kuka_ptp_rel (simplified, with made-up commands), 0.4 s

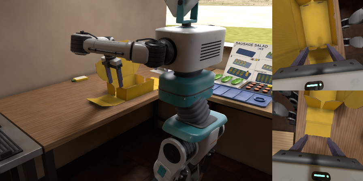R joints 92 63 -95 89 -76 81 -67, 480 -332 95, 0 25 -97, 100 3 0, 88. L joints 97 37 -101 100 -82 70 -27, 470 99 95, 4 -22 -98, -100 -3 -3, 83. Torso joints 385. Base. Camera -564 927 550, 67 -65 -36, -69 -72 0

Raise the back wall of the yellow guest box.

R: PTP_REL {A1 -4.63, A2 -0.56, A3 -4.32, A4 -3.73, A5 -0.40, A6 -7.53, A7 -4.97}
L: PTP_REL {A1 -0.34, A2 -0.70, A3 -0.08, A4 -0.43, A5 -0.25, A6 -0.28, A7 0.29}
L: GRIP(85.7)
